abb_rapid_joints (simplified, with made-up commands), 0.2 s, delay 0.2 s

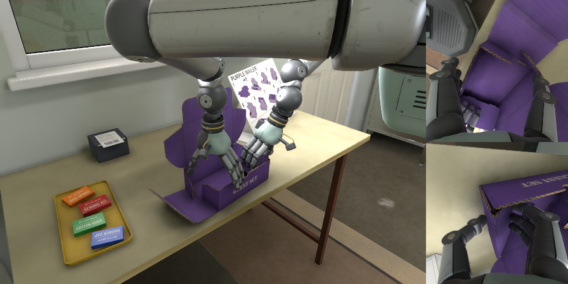R joints 79 37 -113 114 -41 -28 70, 465 -61 51, 26 31 -92, 5 94 33, 39, tips 0 -27 143, 23 33 146, 0 30 146, -23 30 146. L joints 90 27 -113 101 -68 -4 4, 483 121 87, -1 0 -100, 94 35 -1, 126, tips 0 76 145, 23 -74 147, 0 -74 147, -23 -75 146. Torso joints 766. Base. Camera 35 621 544, 59 -66 -46, -75 -66 -2
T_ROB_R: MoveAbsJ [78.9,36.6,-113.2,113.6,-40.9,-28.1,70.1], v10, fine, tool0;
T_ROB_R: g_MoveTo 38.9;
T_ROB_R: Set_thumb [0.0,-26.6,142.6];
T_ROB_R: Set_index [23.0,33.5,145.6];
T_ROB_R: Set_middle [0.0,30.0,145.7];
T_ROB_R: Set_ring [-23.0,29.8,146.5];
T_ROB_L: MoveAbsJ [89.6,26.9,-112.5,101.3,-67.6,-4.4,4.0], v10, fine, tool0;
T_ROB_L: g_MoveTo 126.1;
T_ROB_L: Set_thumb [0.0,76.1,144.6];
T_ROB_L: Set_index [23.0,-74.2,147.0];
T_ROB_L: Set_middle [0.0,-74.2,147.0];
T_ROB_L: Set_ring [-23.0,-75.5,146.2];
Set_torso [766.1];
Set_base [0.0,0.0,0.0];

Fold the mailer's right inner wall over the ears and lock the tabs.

T_ROB_R: MoveAbsJ [78.9,36.5,-113.2,113.6,-41.0,-28.0,70.1], v10, fine, tool0;
T_ROB_R: g_MoveTo 37.4;
T_ROB_R: Set_thumb [0.0,-26.7,143.6];
T_ROB_R: Set_index [23.0,32.9,146.1];
T_ROB_R: Set_middle [0.0,30.4,146.7];
T_ROB_R: Set_ring [-23.0,28.9,146.5];
T_ROB_L: MoveAbsJ [89.1,26.8,-112.6,100.0,-67.4,-2.9,3.1], v30, fine, tool0;
T_ROB_L: g_MoveTo 117.7;
T_ROB_L: Set_thumb [0.0,65.4,148.5];
T_ROB_L: Set_index [23.0,-74.1,147.0];
T_ROB_L: Set_middle [0.0,-74.1,147.1];
T_ROB_L: Set_ring [-23.0,-71.9,147.3];
